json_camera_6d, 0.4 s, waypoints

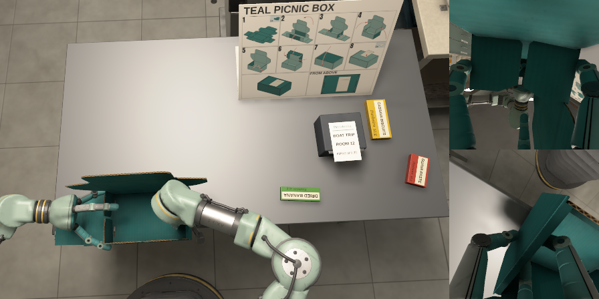R -108 174 973, 1 26 97, -100 5 -1, 12, tips 0 -18 144, 8 8 141, -7 8 141. L -302 172 926, 95 9 29, -18 -61 77, 142, tips 0 91 141, 80 -47 140, -65 -37 149. Base. Camera 1016, 0 -25 -97
{"right": {"position": [-0.108, 0.174, 0.973], "rotation": [0.051, 0.965, -0.256, -0.999, 0.051, -0.007], "gripper": 0.012, "thumb": [0.000, -0.018, 0.144], "index": [0.008, 0.008, 0.141], "middle": [-0.007, 0.008, 0.141]}, "left": {"position": [-0.302, 0.172, 0.926], "rotation": [-0.244, 0.789, 0.564, -0.183, -0.608, 0.772], "gripper": 0.142, "thumb": [0.000, 0.091, 0.141], "index": [0.080, -0.047, 0.140], "middle": [-0.065, -0.037, 0.149]}, "base": [0.000, 0.000, 0.000]}

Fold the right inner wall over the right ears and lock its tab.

{"right": {"position": [-0.108, 0.155, 0.898], "rotation": [0.054, 0.965, -0.255, -0.999, 0.052, -0.012], "gripper": 0.013, "thumb": [0.000, -0.017, 0.143], "index": [0.009, 0.009, 0.141], "middle": [-0.009, 0.009, 0.141]}, "left": {"position": [-0.302, 0.172, 0.926], "rotation": [-0.239, 0.791, 0.563, -0.185, -0.606, 0.774], "gripper": 0.142, "thumb": [0.000, 0.089, 0.142], "index": [0.078, -0.044, 0.142], "middle": [-0.070, -0.040, 0.147]}, "base": [0.000, 0.000, 0.001]}
